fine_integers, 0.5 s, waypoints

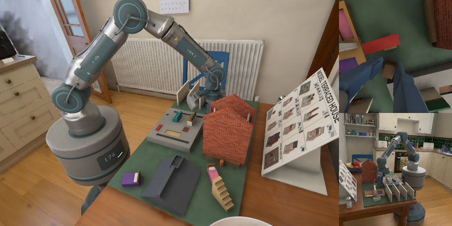R 501 379 792, 1 0 -100, -40 -92 -1, 32. Base. Camera 774 -278 1341, -52 63 -57, 81 58 -9
50085,37898,79165,-30681,6423,-185,3198,0,0,0

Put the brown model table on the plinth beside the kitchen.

50076,37804,80410,-30662,6415,-202,1672,4,1,0
